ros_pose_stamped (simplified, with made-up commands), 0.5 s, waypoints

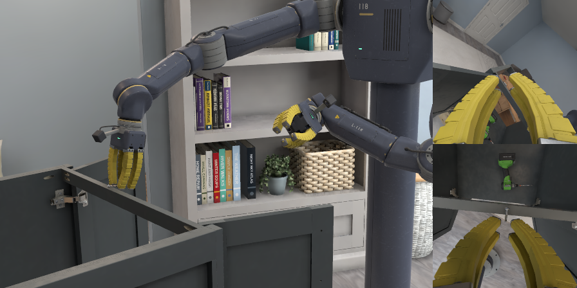R 828 -341 846, 21 -2 -98, -13 -99 -1, 17. L 589 21 995, 96 26 -6, 19 -51 84, 17. Camera 1824 972 1341, -70 -68 -23, -69 72 -3
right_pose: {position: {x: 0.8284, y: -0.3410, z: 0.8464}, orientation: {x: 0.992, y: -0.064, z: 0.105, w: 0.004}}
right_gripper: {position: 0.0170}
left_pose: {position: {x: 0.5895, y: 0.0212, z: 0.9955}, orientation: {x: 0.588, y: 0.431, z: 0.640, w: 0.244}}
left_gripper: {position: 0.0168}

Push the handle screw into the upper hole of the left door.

right_pose: {position: {x: 0.8306, y: -0.3413, z: 0.8423}, orientation: {x: 0.992, y: -0.065, z: 0.105, w: 0.006}}
right_gripper: {position: 0.0160}
left_pose: {position: {x: 0.5896, y: 0.0214, z: 0.9955}, orientation: {x: 0.588, y: 0.431, z: 0.640, w: 0.245}}
left_gripper: {position: 0.0158}
